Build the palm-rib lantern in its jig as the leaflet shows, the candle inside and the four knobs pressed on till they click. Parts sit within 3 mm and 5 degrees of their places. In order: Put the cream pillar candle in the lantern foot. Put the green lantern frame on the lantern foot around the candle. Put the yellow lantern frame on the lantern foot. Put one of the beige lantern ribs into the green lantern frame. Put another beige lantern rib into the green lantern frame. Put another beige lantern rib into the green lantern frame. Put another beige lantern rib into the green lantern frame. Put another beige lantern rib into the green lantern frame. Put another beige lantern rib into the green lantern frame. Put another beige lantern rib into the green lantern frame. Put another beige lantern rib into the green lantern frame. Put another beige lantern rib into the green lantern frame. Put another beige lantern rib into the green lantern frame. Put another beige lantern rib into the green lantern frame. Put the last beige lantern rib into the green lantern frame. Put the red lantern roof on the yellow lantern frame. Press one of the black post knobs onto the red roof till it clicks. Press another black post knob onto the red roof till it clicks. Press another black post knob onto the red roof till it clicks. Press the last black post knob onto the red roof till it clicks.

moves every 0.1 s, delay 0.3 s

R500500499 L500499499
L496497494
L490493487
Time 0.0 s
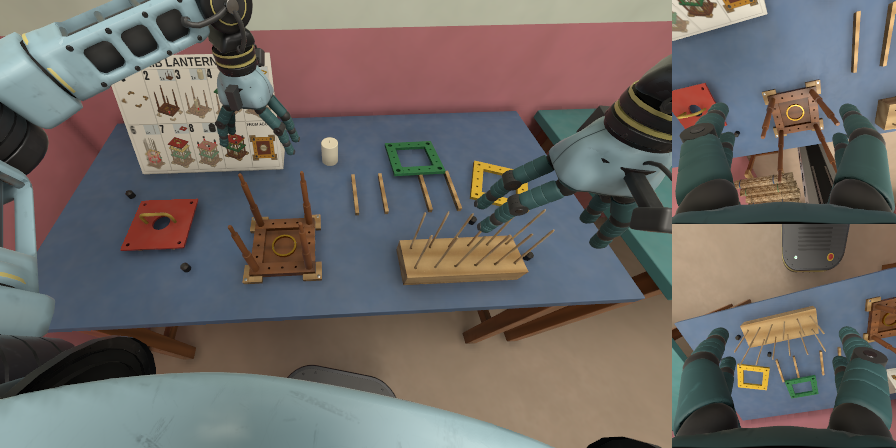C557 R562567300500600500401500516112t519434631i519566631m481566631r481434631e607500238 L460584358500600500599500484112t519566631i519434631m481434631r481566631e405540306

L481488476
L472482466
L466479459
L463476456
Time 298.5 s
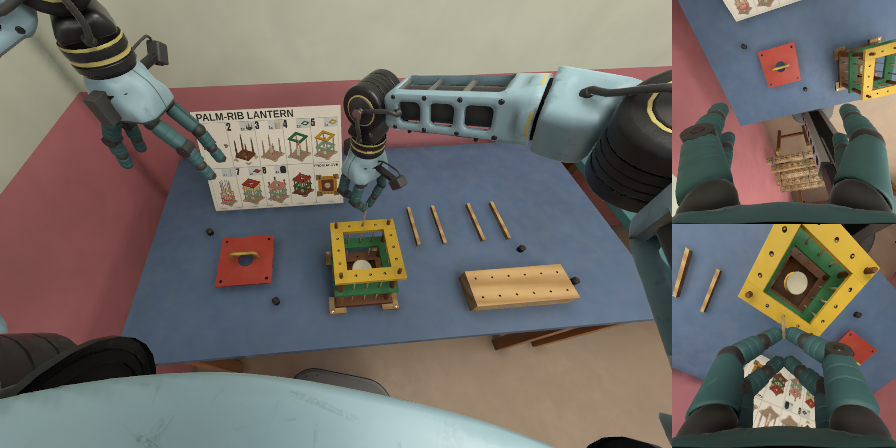C557 R511610341499600496424497435001t519491631i519509631m481507631r481493631e568535295 L436569328500600500599500484112t519566631i519434631m481434631r481566631e382540281

R500542499
R500538498
R501528498t500501500i500497499m500498499r500502499
R501515498i500499500m500499500r500501500
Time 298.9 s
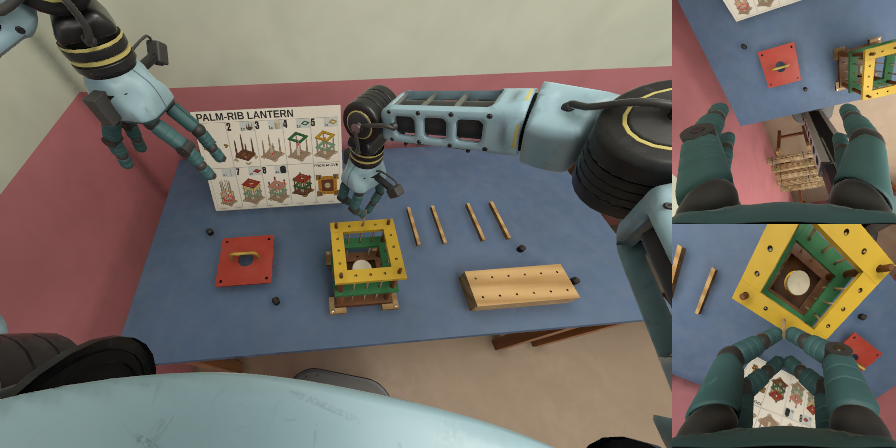C557 R511618342499600496424497435001t519491631i519509631m481507631r481493631e567538296 L436569328500600500599500484112t519566631i519434631m481434631r481566631e382540281

Rt500499500i500501500m500501500r500499500
Rt500497500i500503500m500504500r500496500
Rt500495500i500505500m500505500r500495500
R501500499
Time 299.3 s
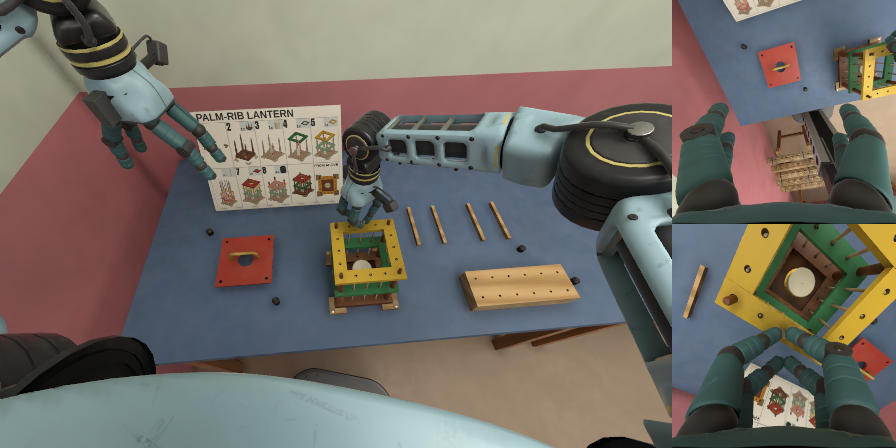C557 R511627341499600496424497435002t519491631i519509631m481507631r481493631e566544296 L436569328500600500599500484112t519566631i519434631m481434631r481566631e382540280

Rm500505500r500496500
hold
hold
hold
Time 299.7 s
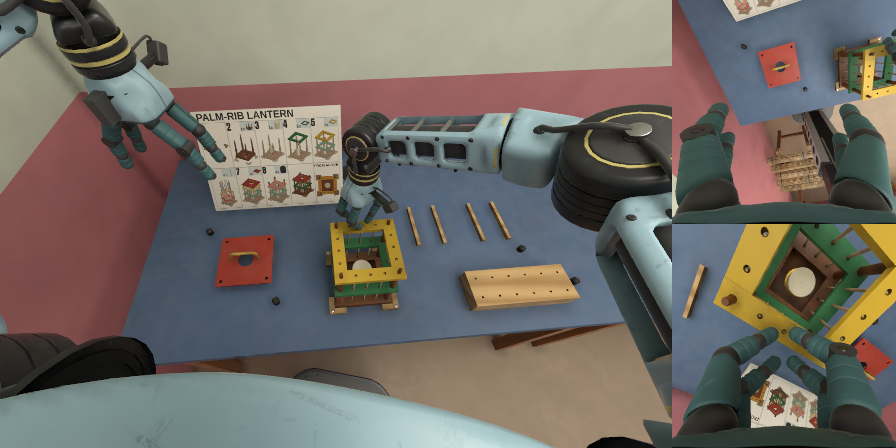C557 R511627342499600496424497435011t519487631i519514632m481511631r481488631e565544297 L436569328500600500599500484112t519566631i519434631m481434631r481566631e382540281

R506491496 L501499499500502500500t500494500i500506500m500506500r500494500
R513482492 L501501500500505500500t500488500i500512500m500512500r500488500
R524469487e526473493 L501508500500510500500t500488500i500512500m500512500r500488500
R535461481e537468488 L501518501500514500500t500489500i500511500m500511500r500489500
R545458476 L500531501500519500500t500489500i500511500m500511500r500489500
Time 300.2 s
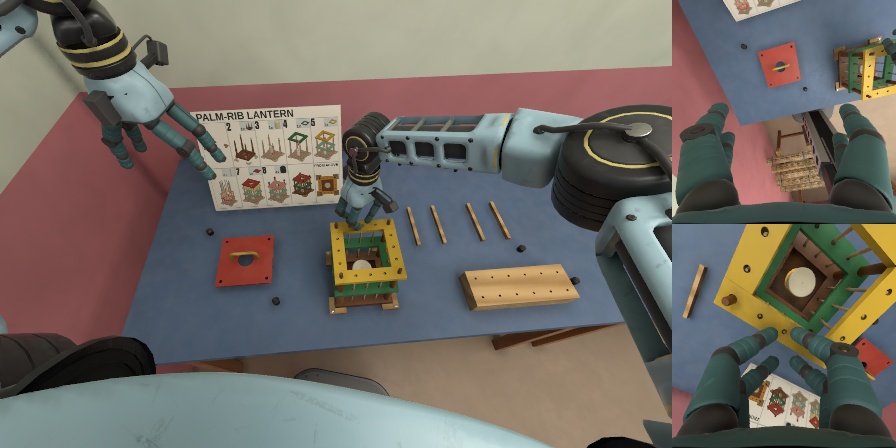C557 R511627341499600496424497435012t519486631i519514632m481514631r481486631e566544297 L436569328500600500599500483112t519565631i519435631m481435631r481565631e382540281

R551459472500500500500 L499542502501522500500t500489500i500511500m500511500r500489500
R555460471 L499550503501524500500t500489500i500511500m500511500r500489500
R556461470500500499500 L499553503501524500500t500489500i500511500m500511500r500489500
R556461470 L499554503501524500500t500489500i500511500m500511500r500489500
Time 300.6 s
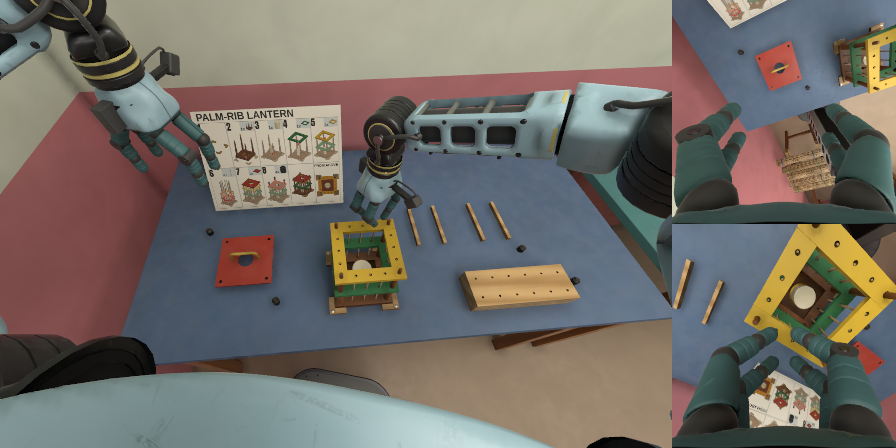C557 R521616337499600497424498435012t519486631i519514632m481514631r481486631e577534293 L436574328500600499595500470085t519550631i519449631m481449631r481552631e382542280

R556461470 L499553503501524500500t500488500i500511500m500511500r500489500
R556461470 L499553503501524500500t500488500i500512500m500512500r500488500
R556461470500500499500 L499553503501524500500t500488500i500512500m500512500r500488500
R556462470e538495448 L499554503501524500500t500492500i500512500m500512500r500488500
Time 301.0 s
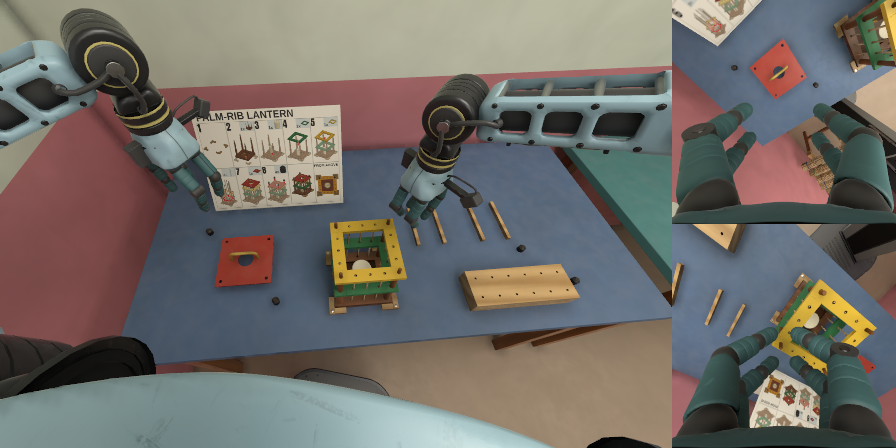C557 R538603328499600499424499435012t519486631i519514632m481514631r481486631e595525282 L435591330500600500584500445059t519537631i519461631m481461631r481539631e380546278

R556461470e534499447 L499554503501524500500t500494500i500506500m500506500r500494500
R556461470e530504447 L499554503501524500500t500496500i500506500m500506500r500494500
R555461470e527510448 L499553504501524500500t500497499i500505499m500505499r500496499
R555462470499500499500e523514451 L499553504501524500500t500492497i500512496m500512496r500488496
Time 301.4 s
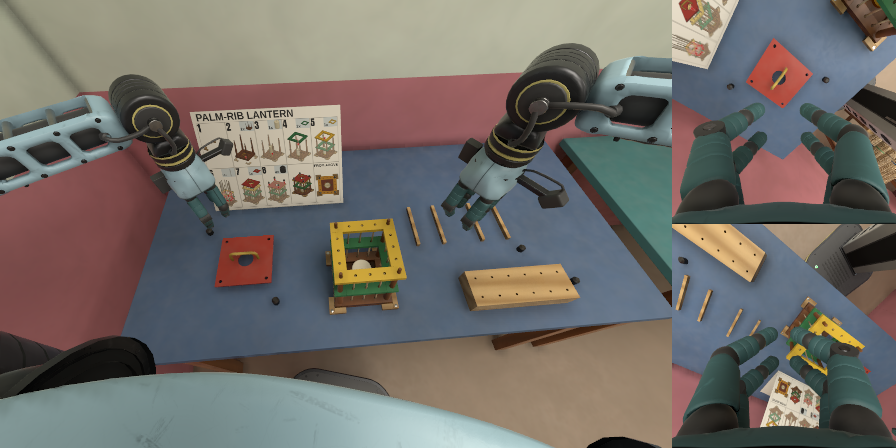C557 R556590319500600500424499435012t519486631i519514632m481514631r481486631e610522266 L435608332500600500566500425032t519523631i519474632m481474632r481526632e380549278

R554463471500500499500e518516455 L498554504501524499500t500499500i500502500m500502500r500498500
R547468474 L498554504501524499500
R537475479 L498553504501524499500t500504501e509512512
R523484487 L498545503501520500500
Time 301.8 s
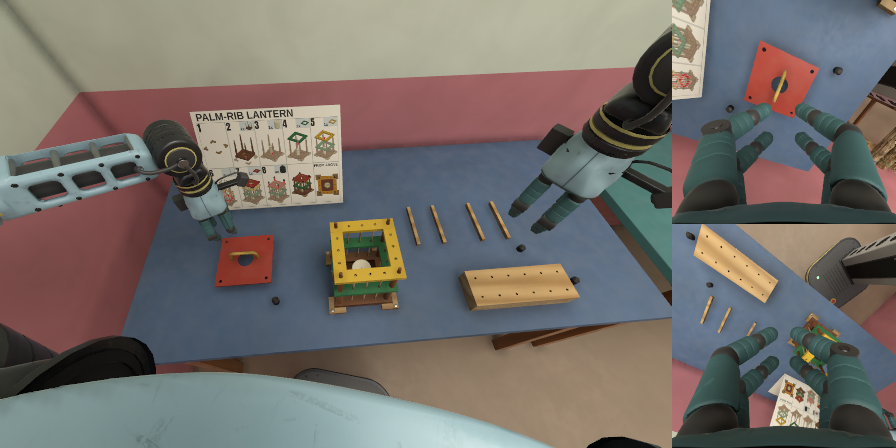C557 R574578310499600500424500435012t519486631i519514632m481514631r481486631e620525248 L434626333500600500543500410020t519518630i519481631m481481631r481519631e381553281

L498535503501516500500t500501500i500499500m500499500
L499521501501510500500
hold
R500499498 L500503499
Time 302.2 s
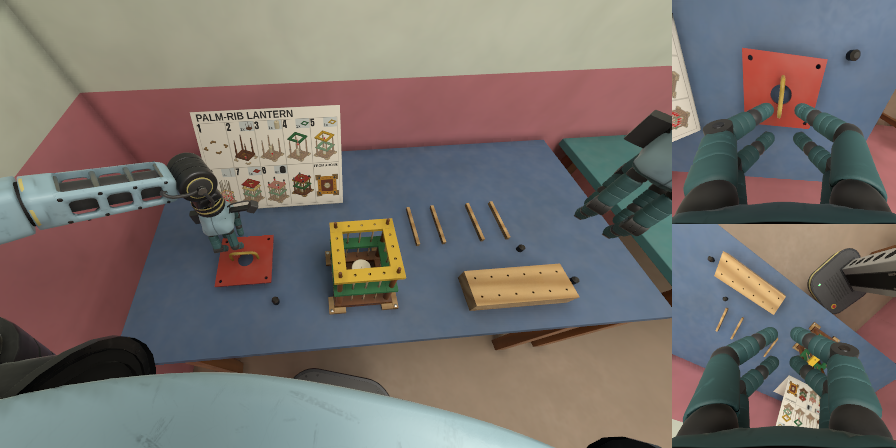C557 R587569303499600501424500435012t519486631i519514632m481514631r481486631e624530237 L433644335500600500518500402021t519519631i519481631m481481631r481519631e384557285

L500500499
hold
hold
hold
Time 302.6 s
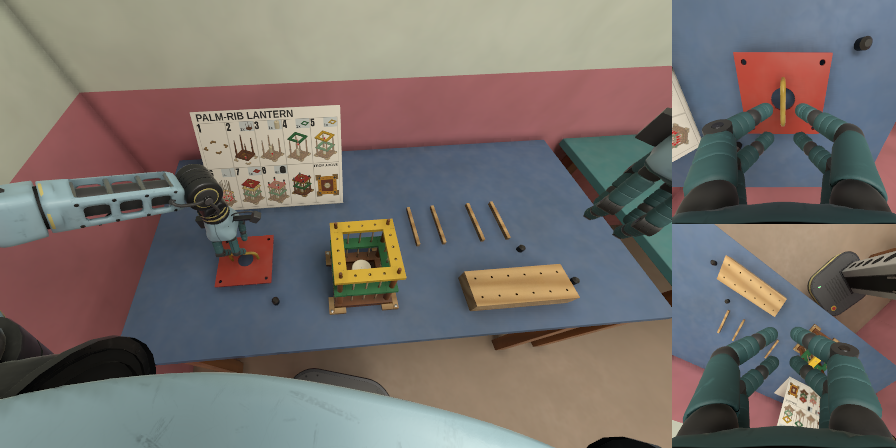C557 R589568303500600500424500435012t519486631i519514632m481514631r481486631e624530237 L433649335500600500509500400022t519519631i519481631m481481631r481519631e386559286

hold
R499499499 L500500500
R498499499
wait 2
R500500499
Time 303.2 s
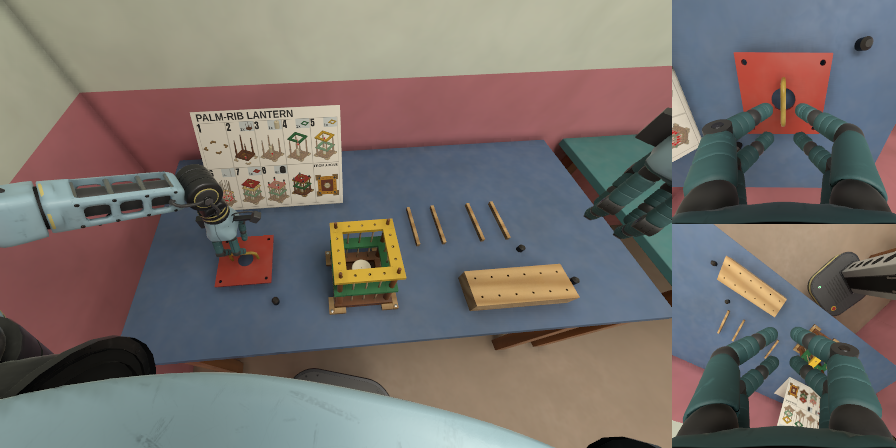C557 R589568303500600500424500435012t519486631i519514632m481514631r481486631e624530237 L433649335500600500509500400022t519519631i519481631m481481631r481519631e386559286

hold
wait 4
L499510500
L498521500
L499529500500500501500
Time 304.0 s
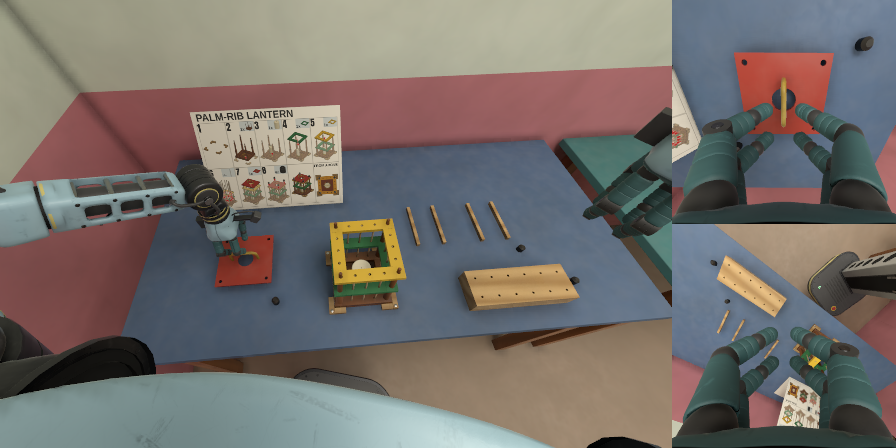C557 R588568303500600500424500435012t519486631i519514632m481514631r481486631e624530237 L433649336500600500509500400022t519519631i519481631m481481631r481519631e386559287

L499529500
L499524499
L499516499
L500508498
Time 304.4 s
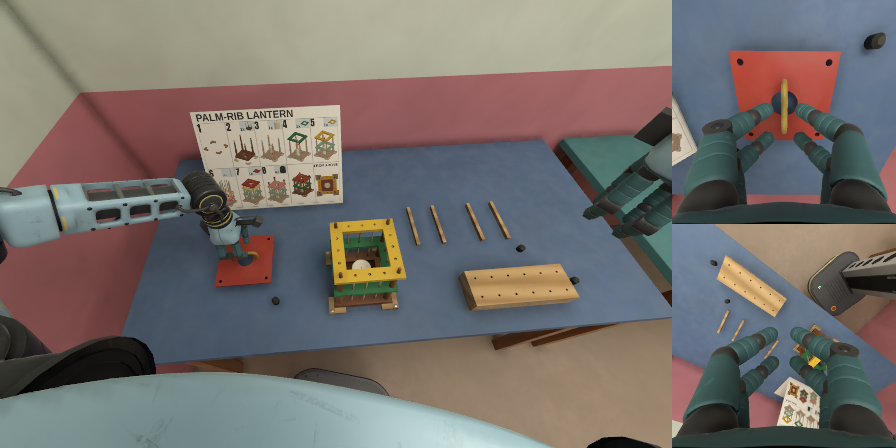C557 R588568303500600500424500435012t519486631i519514632m481514631r481486631e624530237 L433656336500600500509500400022t519519631i519481631m481481631r481519631e387561288

L500503499
hold
Lt500495500i500505500m500505500r500494500
hold
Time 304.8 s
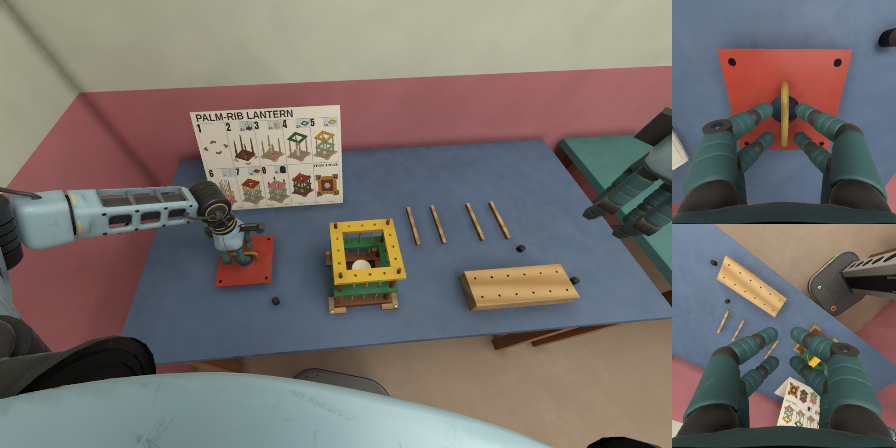C557 R588568303500600500424500435012t519486631i519514632m481514631r481486631e624530237 L433661336500600500509500400022t519519631i519481631m481481631r481519631e389564289

Lt500495500i500505500m500505500
Lt500495500i500505500m500505500r500494500
Lt500495500i500505500m500505500r500494500
Lt500495500i500505500m500505500r500494500
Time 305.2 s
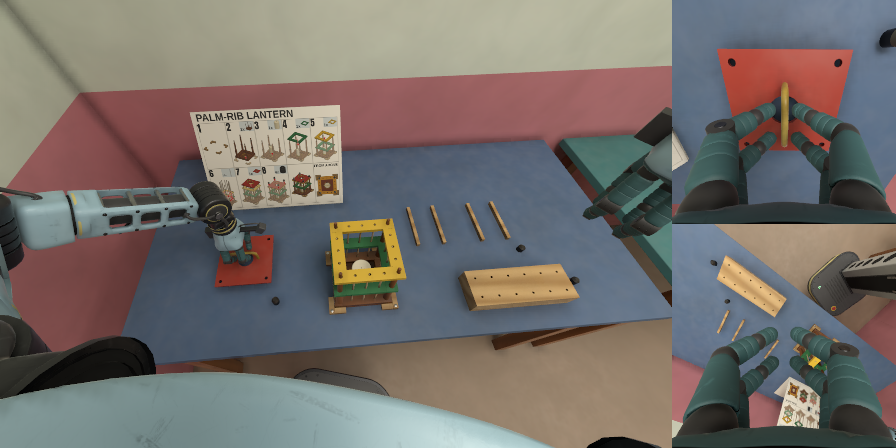C557 R588568303500600500424500435012t519486631i519514632m481514631r481486631e624530237 L433662336500600500509500400014t519515631i519484631m481484631r481515631e389564290

Lt500495500i500505500m500505500r500494500
Lt500499499i500502499m500502499r500497498
Lt500495497i500509496m500509496r500490495
Lt500490495i500516492m500516492r500483491
Lt500488494i500520490m500520490r500480489
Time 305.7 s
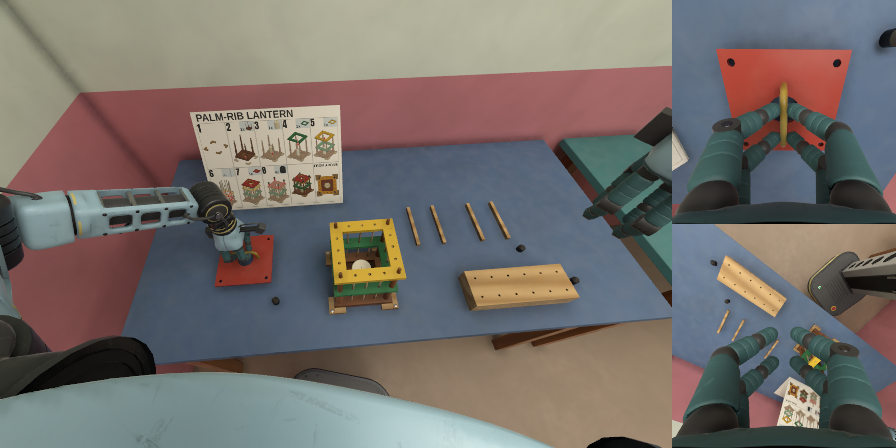C557 R588568303500600500424500435012t519486631i519514632m481514631r481486631e624530237 L433662336500600500509500400005t519510632i519489632m481489632r481510632e389564290

Lr500481490
Li500518491
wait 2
L503489498
L507477497
L515461496
L524451494
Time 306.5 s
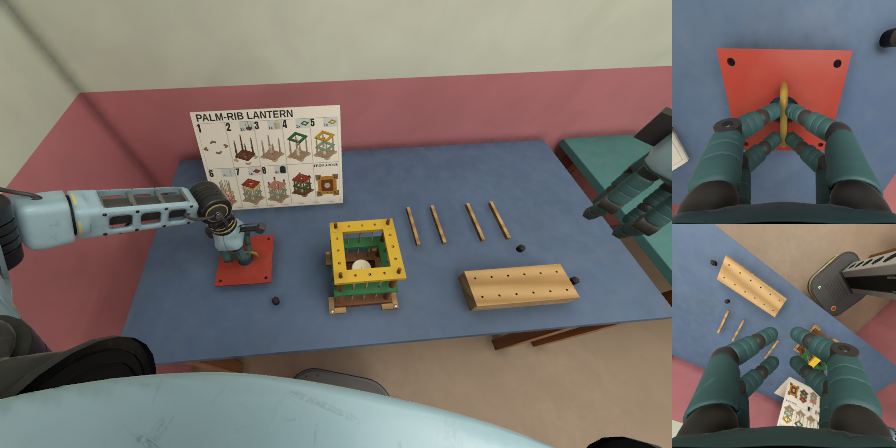C557 R588568303500600500424500435012t519486631i519514632m481514631r481486631e624530237 L433662336500600500509500400002t519508630i519490631m481490631r481508631e389564290

L535446493
L542446491499499500500e506488511
L547446490e512489517
L548447490e515488520
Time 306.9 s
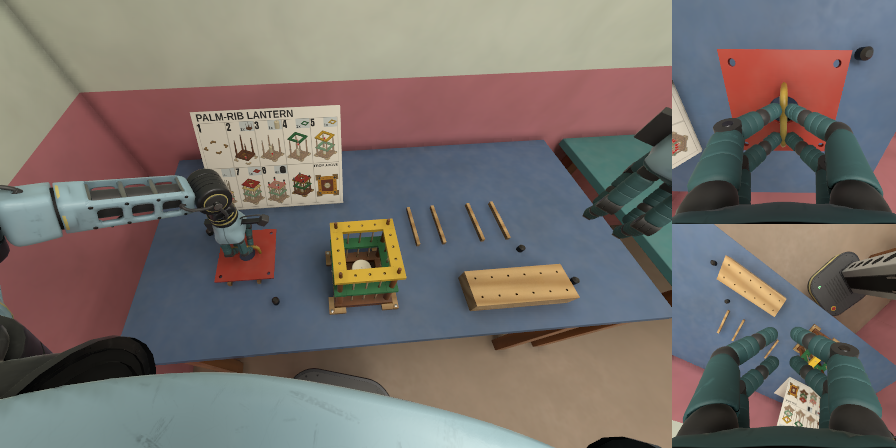C557 R588568303500600500424500435012t519486631i519514632m481514631r481486631e624530237 L438649335500600501509501400001t519508630i519490631m481490631r481508631e388561288

L549447489e518488522
L549448489500500500500
L549449489t500500503i500501502m500501502r500499502
L551452489
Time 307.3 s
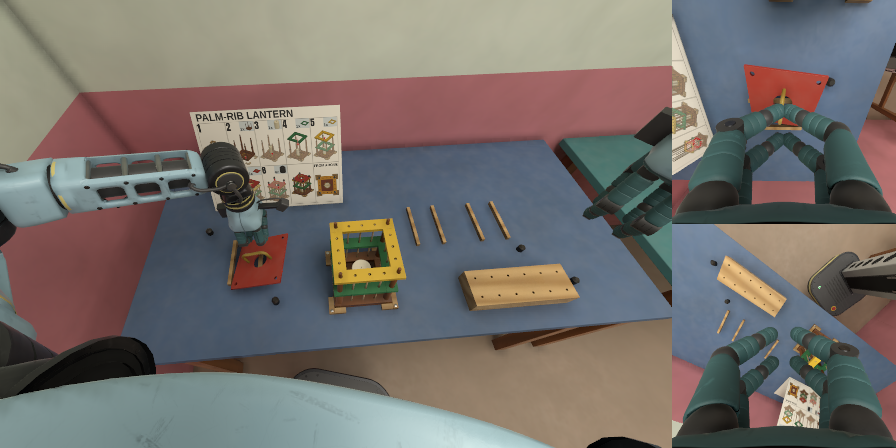C557 R588568303500600500424500435012t519486631i519514632m481514631r481486631e624530237 L453632332500600501510501400000t519505629i519494629m481494629r481505629e390557292

L554460488m500502501
L558469487t500498499i500505498m500505498r500495498
L562481486t500496498i500507497m500507497r500493497
L548491489i500507497m500507497
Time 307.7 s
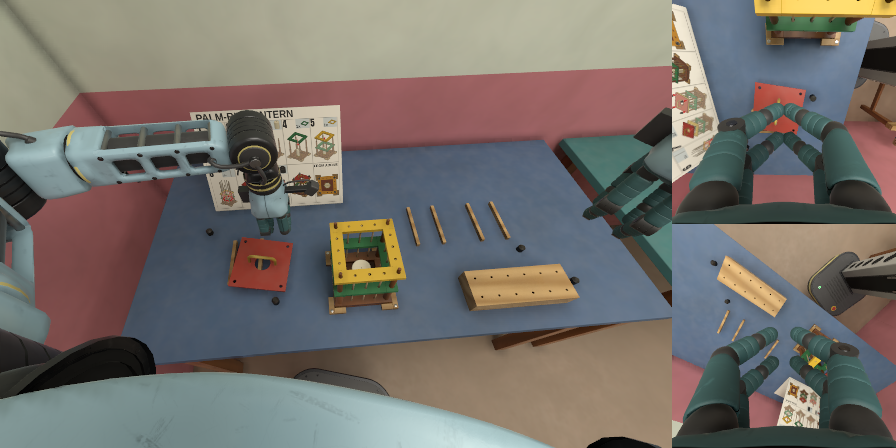C557 R588568303500600500424500435012t519486631i519514632m481514631r481486631e624530237 L470616329500600501510501400000t519507631i519493632m481493632r481506632e397553300

L528497493r500493497
hold
hold
Lr500494497
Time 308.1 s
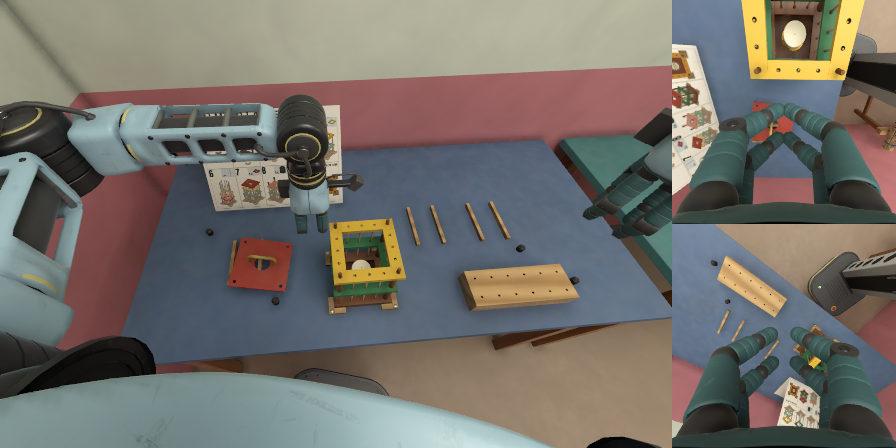C557 R588569303500600500424500435012t519486631i519514632m481514631r481486631e623530237 L487609325499600500510500400000t519506631i519494631m481493631r481506632e412552310

hold
Lm500506497
Lt500497499i500505498r500495498
L495499500t500502500i500500499m500500499r500500499
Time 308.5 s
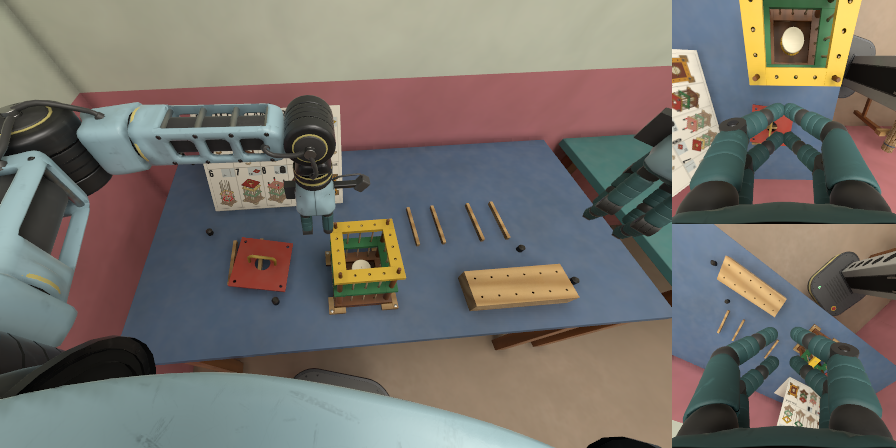C557 R588568303500600500424500435012t519486631i519514632m481514631r481486631e624530237 L489609325500600500510500400000t519506631i519494631m481493631r481506631e414552311

L489500501500501501500t500509500i500492500m500492500r500509500
L479507502500502502500t500513500i500487500m500487500r500514500
L471517504499503503500t500512500m500488500r500513500
L463530506499503504500t500507500
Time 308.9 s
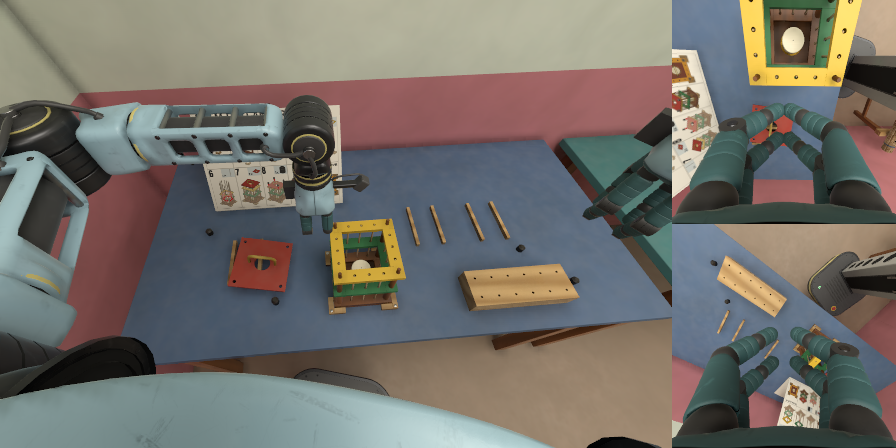C557 R588568303500600500424500435012t519486631i519514632m481514631r481486631e623530237 L488609325500600500510500400000t519507631i519493631m481493631r481506631e413552311

L458540507499504504500
L454546507499504505500m500499500r500501500
L453549507500505505500t500499500r500499500
L453549507500505505500r500499500
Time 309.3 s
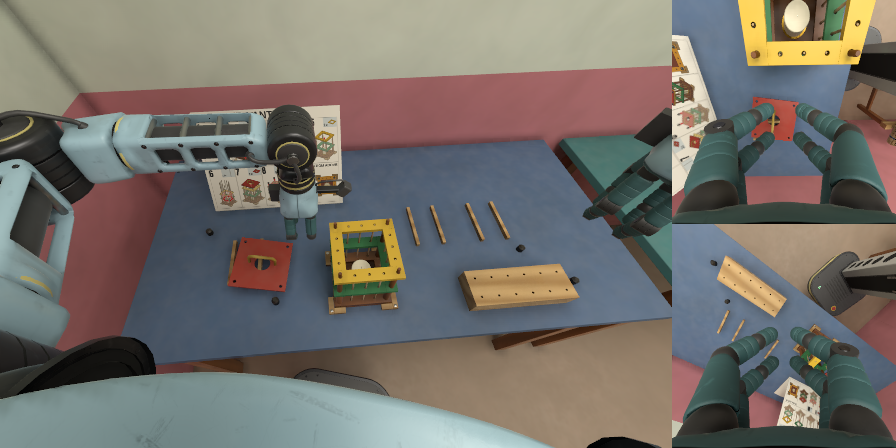C557 R588568303500600500424500435012t519486631i519514632m481514631r481486631e624530237 L479616327496600500507500400022t519520631i519481631m481481631r481519631e408553308

L454549507500504505500
L454549507500504505500
L456548506500504505500
L462541505500504504500
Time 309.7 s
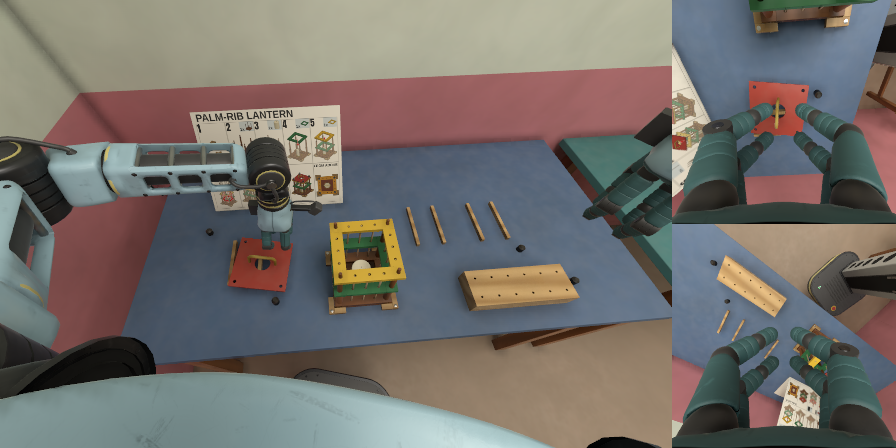C557 R588568303500600500424500435012t519486631i519514632m481514631r481486631e624530237 L464632330491600499501499400022t519519631i519480631m481480631r481519631e401558303

L471531504500503503500
L482518502
hold
hold
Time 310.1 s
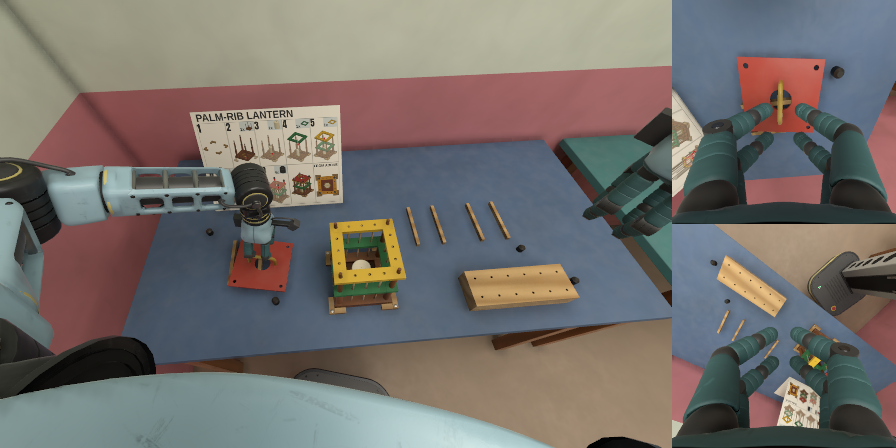C557 R588568303500600500424500435012t519486631i519514632m481514631r481486631e624530237 L450647332486599498497498400022t519519631i519480631m481480631r481519631e397562298

hold
hold
hold
hold
hold
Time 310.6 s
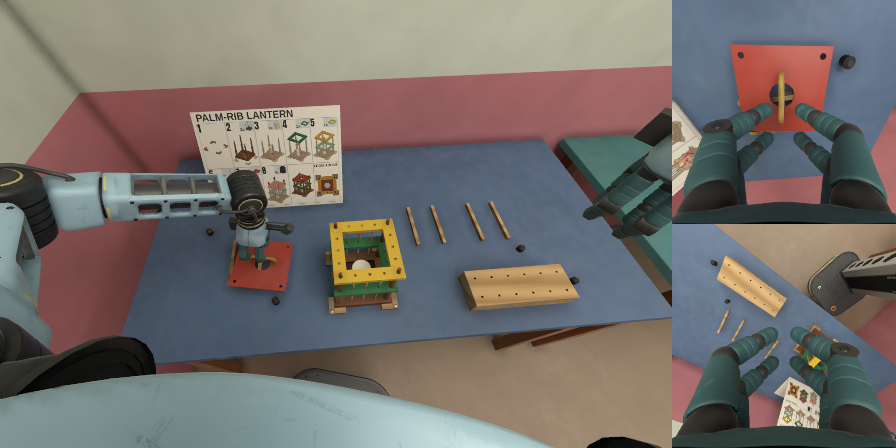C557 R588568303500600500424500435012t519486631i519514632m481514631r481486631e624530237 L447650332485599499496498400022t519519631i519480631m481480631r481519631e396563297

L502511501501501500500
L503522502501501501500
L502530501
L499529500
L497523499
L497516498
hold
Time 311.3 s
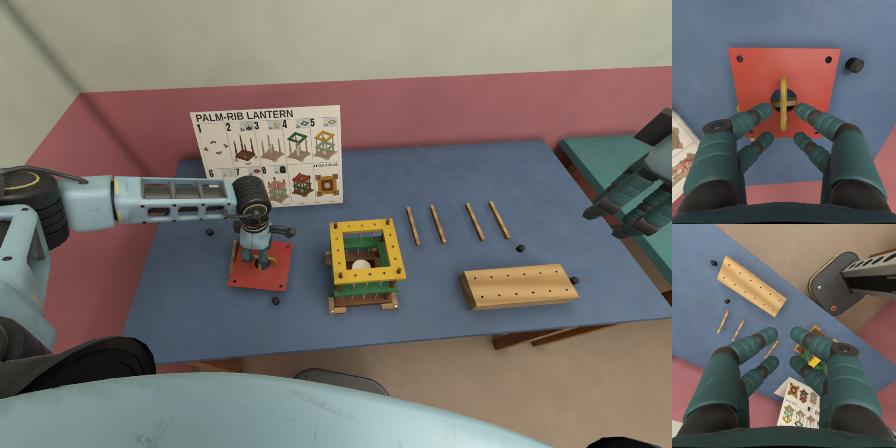C557 R588568303500600500424500435012t519486631i519514632m481514631r481486631e624530237 L448656333484599499496498400022t519519631i519480631m481480631r481519631e399565299

L499503499
hold
Lt500495500i500506500m500505500r500495500
hold
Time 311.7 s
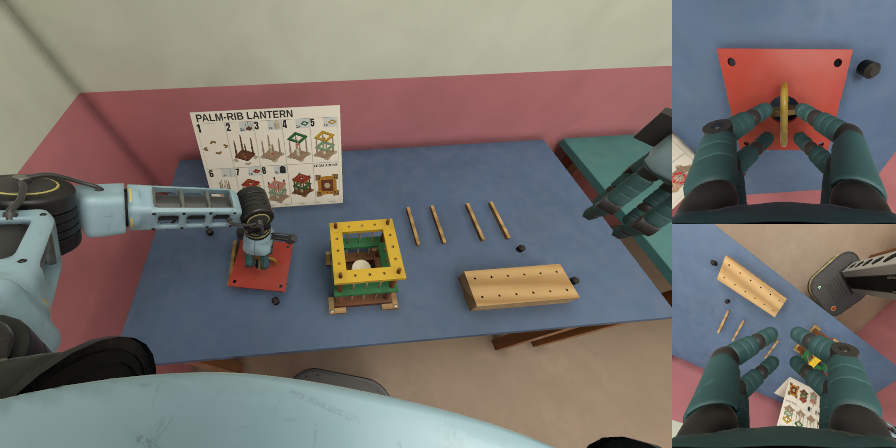C557 R588568303500600500424500435012t519486631i519514632m481514631r481486631e624530237 L447662333484599499496499400022t519519631i519480631m481480631r481519631e400568299

Lt500495500i500506500m500505500r500495500
Lt500495500i500506500m500505500r500495500
Lt500495500i500506500m500505500r500495500
Lt500495500i500506500m500505500r500495500
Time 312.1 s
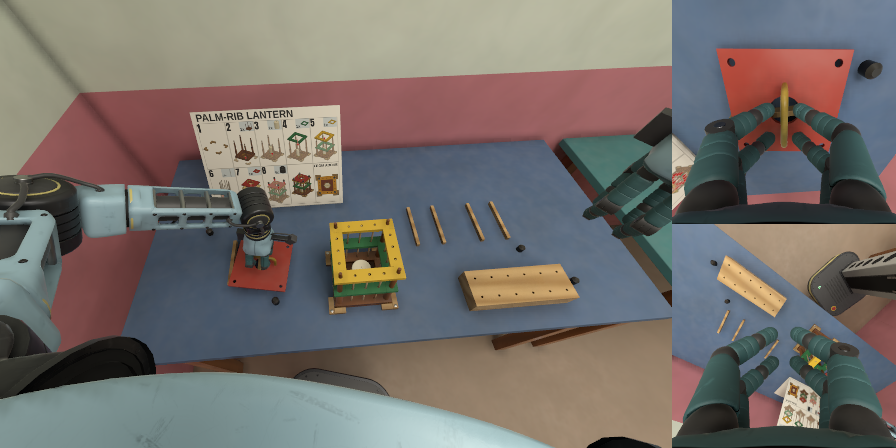C557 R588568303500600500424500435012t519486631i519514632m481514631r481486631e624530237 L447662333484599500495499400015t519516631i519484632m481483631r481516631e400568299

Li500506500m500505500r500495500
Lt500500499i500501499m500505500r500499500
Lt500496498i500507497m500505498r500495498
Lt500491496i500514493m500511494r500487494
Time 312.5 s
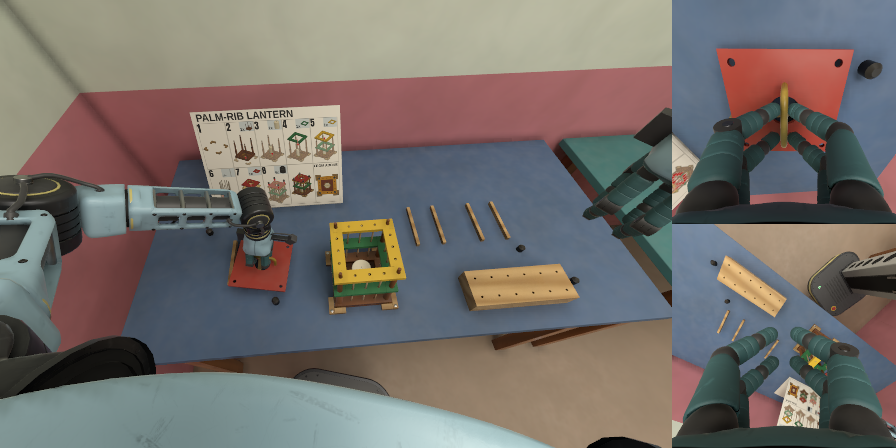C557 R588568303500600500424500435012t519486631i519514632m481514631r481486631e624530237 L447662333484599500495499400005t519511632i519489632m481489631r481511632e400568299

Lt500486494i500520490m500517491r500480490
Lt500486494i500521489m500518490r500480489
hold
Lr500481490
hold
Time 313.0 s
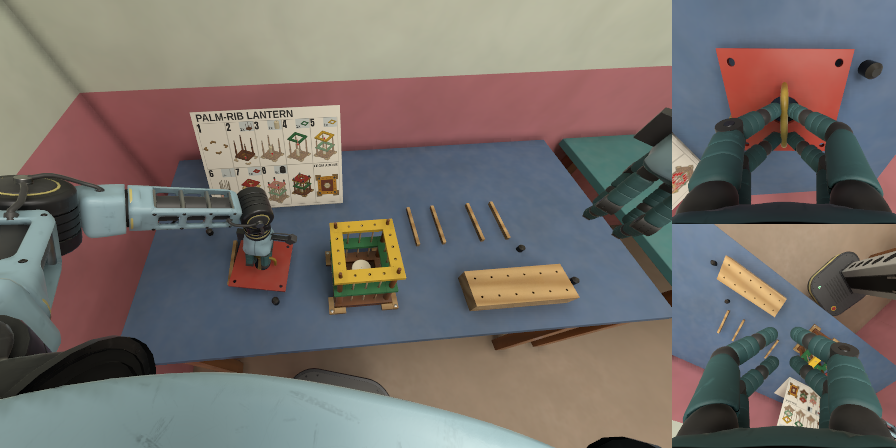C557 R588568303500600500424500435012t519486631i519514632m481514631r481486631e624530237 L447662333484599500495499400002t519509631i519491631m481491631r481509631e400568299

hold
L501489499
L504477498
L510461497500499499500e494484501
L516450496e495480503
L523443494500498498500e498479505
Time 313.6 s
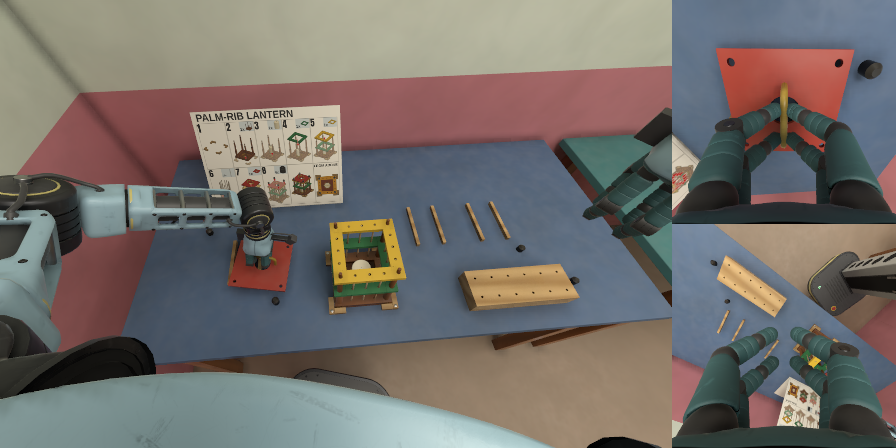C557 R588568303500600500424500435012t519486631i519514632m481514631r481486631e624530237 L447662333484599500495499400002t519509631i519491631m481491631r481509631e400568299

L528441494500498498500
L531441493500498498500
L532441493500498498500
L533441492500498498500
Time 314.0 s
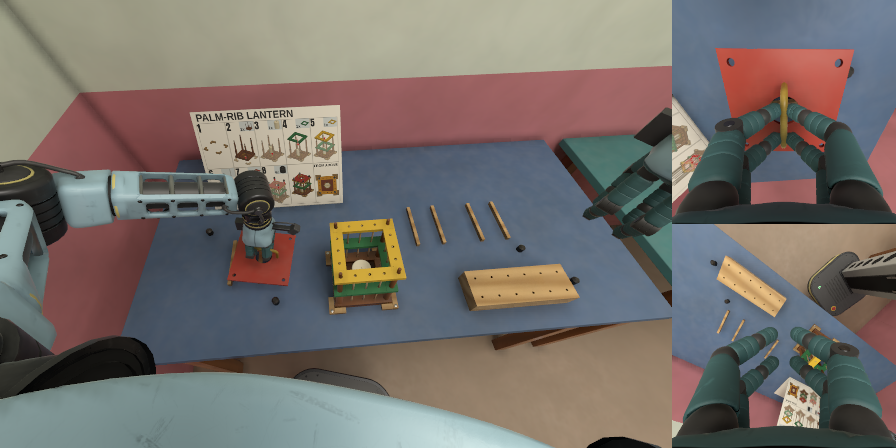C557 R588568303500600500424500435012t519486631i519514632m481514631r481486631e624530237 L452648332485599500496500400002t519509631i519491631m481491631r481509631e398562299

L533442492500497498500
L535446492500497498500
L538451491500497498500
L545462490500497497500
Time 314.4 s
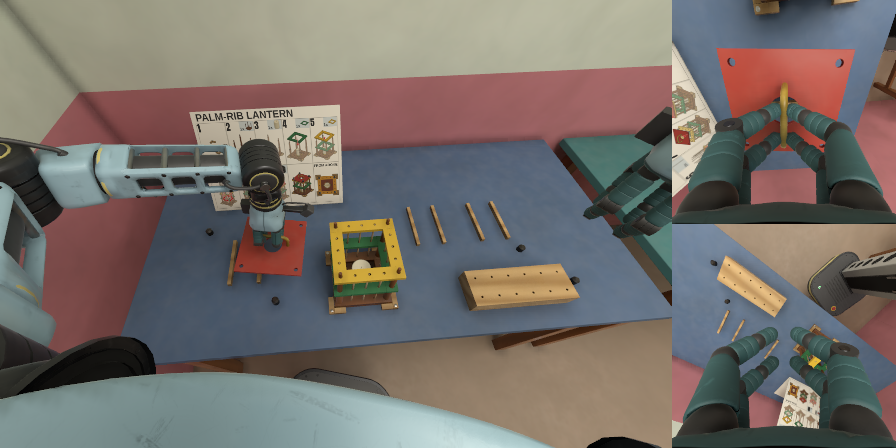C557 R588568303500600500424500435012t519486631i519514632m481514631r481486631e624530237 L462628330488599501499500400002t519509631i519491631m481491631r481509631e400556302

L551474489500497496500
L558487487500496496500
L561496487500496495500e549501519
L561502486501496495500e549502516
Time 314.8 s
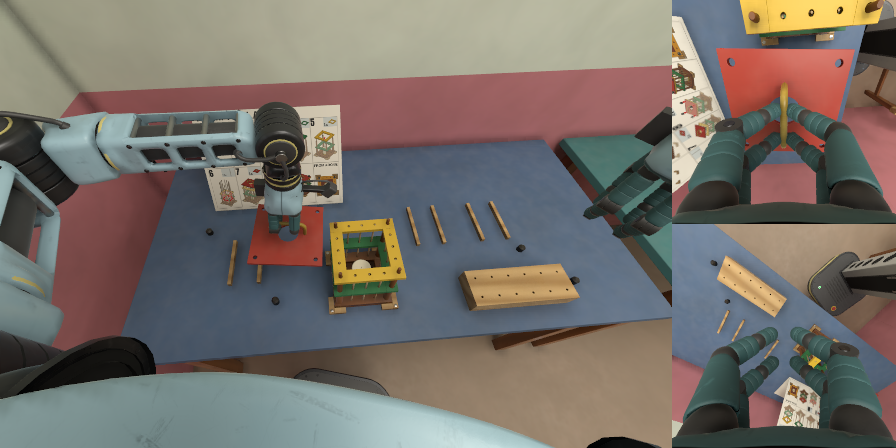C557 R588568303500600500424500435012t519486631i519514632m481514631r481486631e624530237 L475612328490600501502501400002t519509631i519491631m481491631r481509631e406552307

L556506487501496495500
L544507489501497496500
L532507492
L517505495
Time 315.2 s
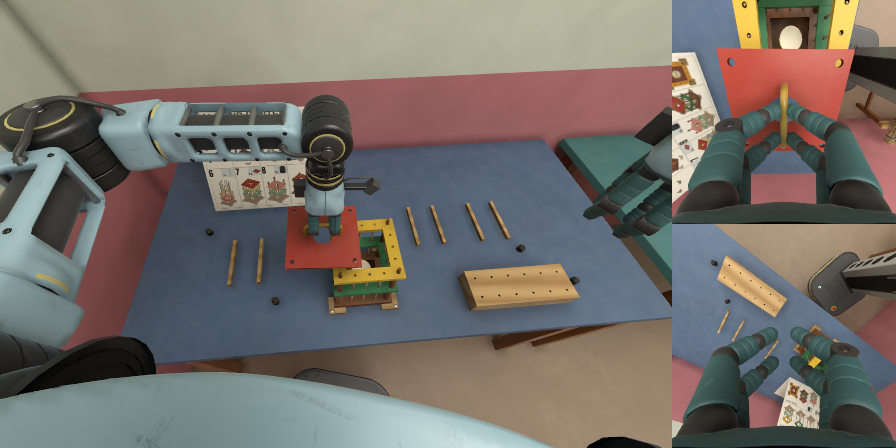C557 R588568303500600500424500435012t519486631i519514632m481514631r481486631e624530237 L494609324495600500507501400002t519509631i519491631m481491631r481509631e421552313

L507503498
hold
hold
hold
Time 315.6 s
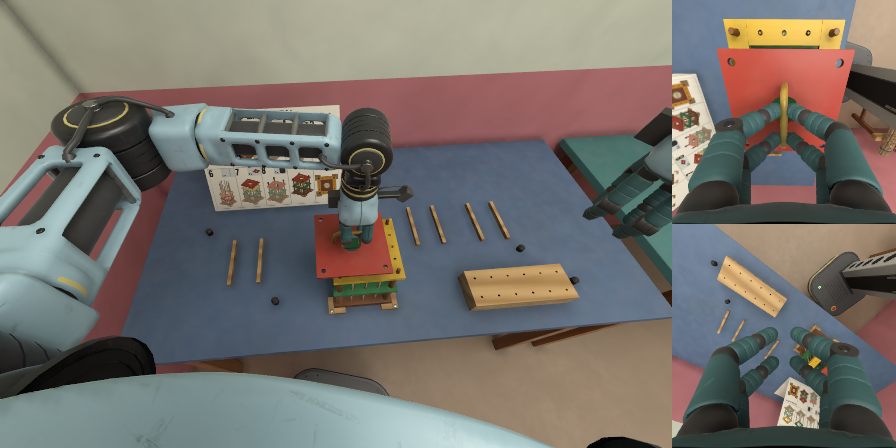C557 R588568303500600500424500435012t519486631i519514632m481514631r481486631e623530237 L507612322497600501509501400002t519509631i519491631m481491631r481509631e432553316

L499499499
hold
hold
L498499499
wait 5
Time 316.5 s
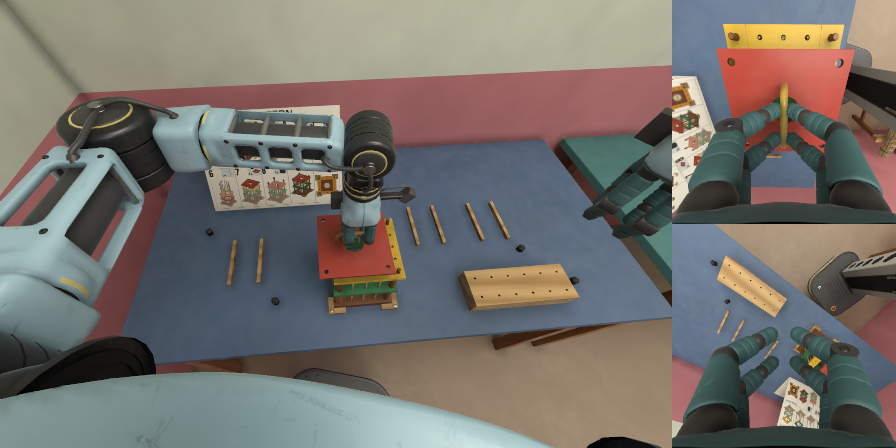C557 R588568303500600500424500435012t519486631i519514632m481514631r481486631e624530237 L507612322498600501509501400002t519509631i519491631m481491631r481509631e432554316

L507502500501499499500
L515504501502499498500
L519506501
L517506501
L510505500
hold
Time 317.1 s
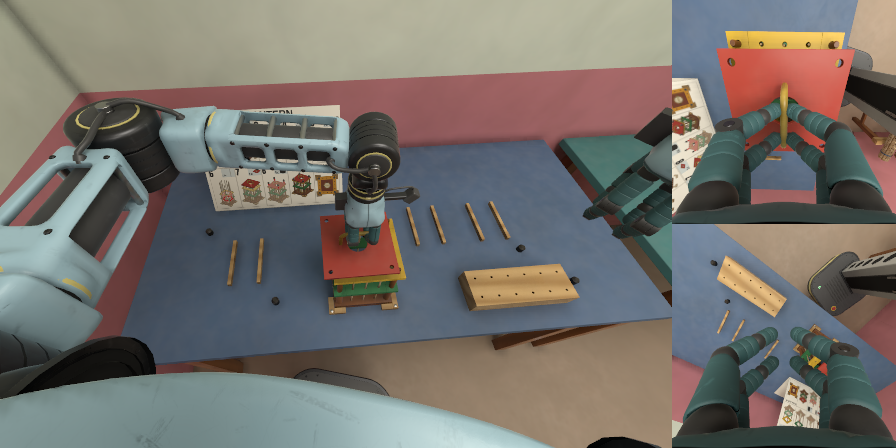C557 R588568303500600500424500435012t519486631i519514632m481514631r481486631e624530237 L510613322499600502510502401002t519509631i519491631m481491631r481509631e434554316

L499503499
L498504499
L498505499
L499504499
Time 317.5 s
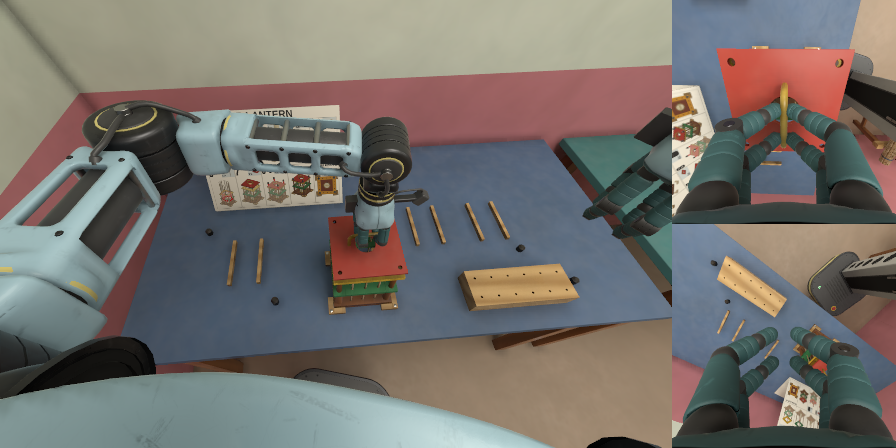C557 R588568303500600500424500435012t519486631i519514632m481514631r481486631e623530237 L514615323499600503510503401002t519509631i519491631m481491631r481509631e438555316

L499503499
hold
hold
hold
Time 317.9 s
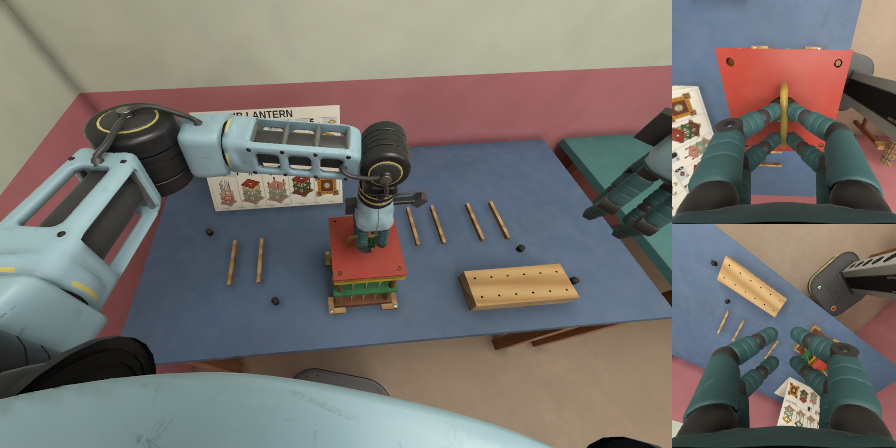C557 R588568303500600500424500435012t519486631i519514632m481514631r481486631e623530237 L514616323499600503510503401002t519509631i519491631m481490631r481509631e438555316

hold
L499503499
L499507499
L499509499
L499507499t500491496i500516492m500514493r500486493
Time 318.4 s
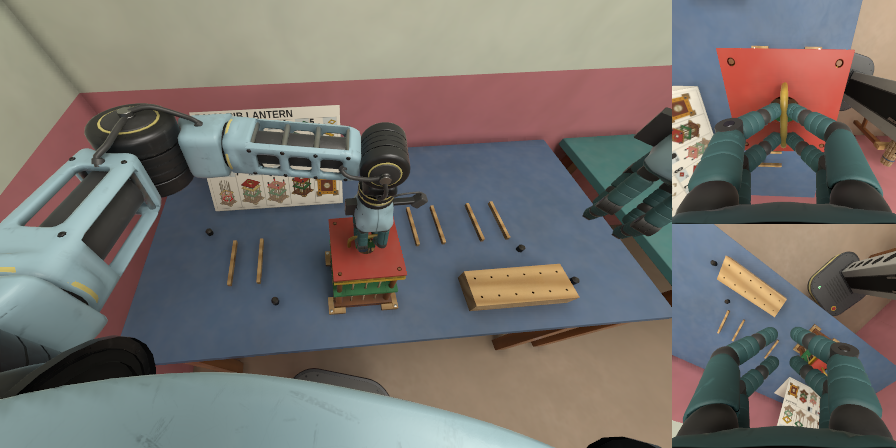C557 R588568303500600500424500435012t519486631i519514632m481514631r481486631e623530237 L514617323499600503510503401002t519509631i519491631m481490631r481509631e438556316

L499504499t500497499i500506498m500505498r500495498
Lt500501500i500499500m500499500r500501500
Lt500503500i500497500m500497500r500503500
Lt500505500i500495500m500495500r500505500
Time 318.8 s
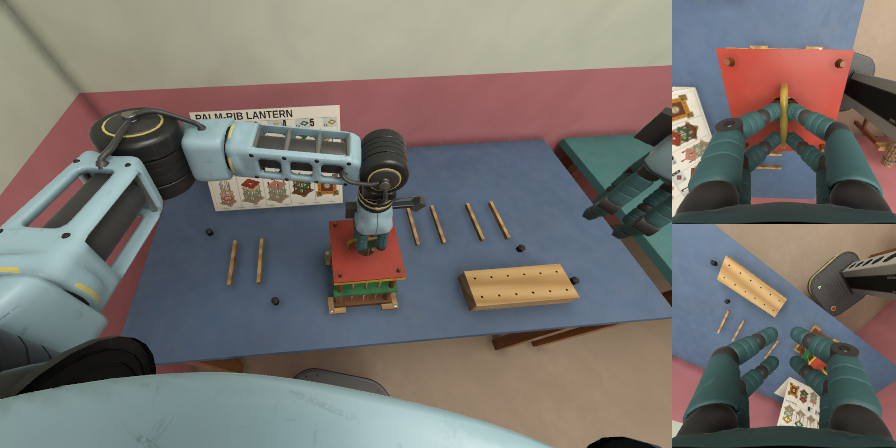C557 R588568303500600500424500435012t519486631i519514632m481514631r481486631e623530237 L514619323499600503510503401002t519509631i519490631m481490631r481509631e438557316

Lt500508500i500492499m500492500r500508500
hold
Lt500504500i500496499m500497500r500504500
Lt500501500i500499500
hold
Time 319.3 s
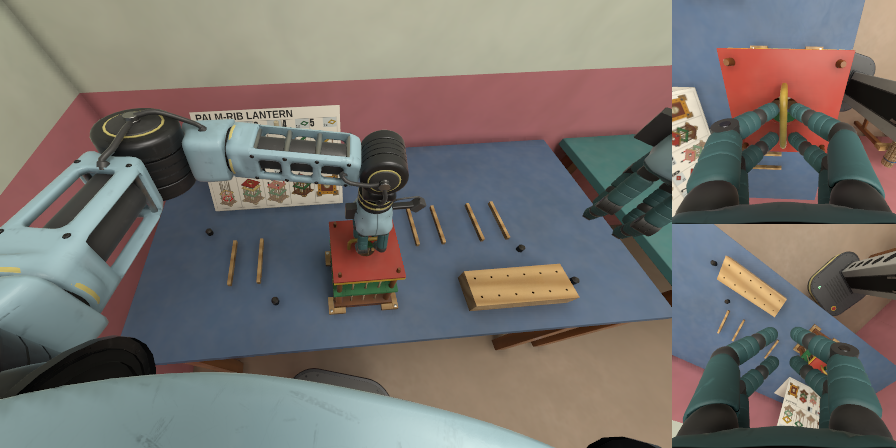C557 R588568303500600500424500435012t519486631i519514632m481514631r481486631e623530237 L514620323499600503510503401012t519514631i519486632m481485631r481514631e438557316

hold
L495492498500499500500t500504500i500496500m500496500r500504500
L490484496500497500500
L479477493500493500500r500504500
L467477489500488500500
L454486485499483500500
